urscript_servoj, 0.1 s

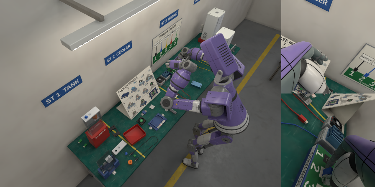R joints 55 55 -29 55 -78 66 80, 520 -444 55, 26 -7 -96, 37 93 3, 3, tips 13 34 123, 15 61 125, 6 43 68, -10 41 60. L joints 90 8 -40 130 39 -112 115, 428 -84 460, 17 -78 -60, -95 -30 12, 96, tips 15 12 123, 21 -106 124, 4 -106 125, -13 -107 122. Torso joints 464. Base. Camera 157 1031 1454, 29 -56 -78, -89 -45 -1
servoj([0.9555, 0.9548, -0.5014, 0.9546, -1.3691, 1.1544, 1.3982]) # right
rq_move(246) # right
set_thumb([0.013, 0.034, 0.123]) # right
set_index([0.015, 0.061, 0.125]) # right
set_middle([0.006, 0.043, 0.068]) # right
set_ring([-0.010, 0.041, 0.060]) # right
servoj([1.5640, 0.1397, -0.6904, 2.2677, 0.6812, -1.9628, 2.0139]) # left
rq_move(0) # left
set_thumb([0.015, 0.012, 0.123]) # left
set_index([0.021, -0.106, 0.124]) # left
set_middle([0.004, -0.106, 0.125]) # left
set_ring([-0.013, -0.107, 0.122]) # left
set_torso([0.464])
set_base([0.000, 0.000, 0.0000])

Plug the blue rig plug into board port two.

servoj([0.9626, 0.9610, -0.5111, 0.9680, -1.3847, 1.1584, 1.4019]) # right
rq_move(215) # right
set_thumb([0.016, 0.025, 0.124]) # right
set_index([0.015, 0.068, 0.125]) # right
set_middle([0.006, 0.043, 0.075]) # right
set_ring([-0.010, 0.040, 0.068]) # right
servoj([1.5639, 0.1398, -0.6898, 2.2686, 0.6817, -1.9634, 2.0142]) # left
set_base([0.000, 0.000, -0.0002])
